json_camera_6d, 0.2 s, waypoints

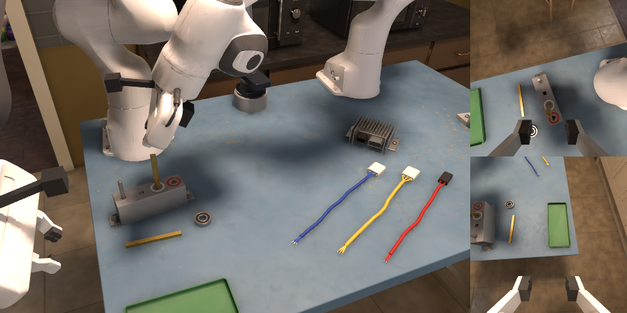R -247 122 531, 58 52 63, 30 58 -76, 40. L -159 -47 740, -50 72 49, -11 -61 79, 40. Camera 609, 0 -79 -61
{"right": {"position": [-0.247, 0.122, 0.531], "rotation": [0.759, -0.627, -0.178, 0.302, 0.580, -0.757], "gripper": 0.040}, "left": {"position": [-0.159, -0.047, 0.740], "rotation": [-0.861, -0.341, -0.378, -0.106, -0.607, 0.788], "gripper": 0.040}}

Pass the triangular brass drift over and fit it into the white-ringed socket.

{"done": true}
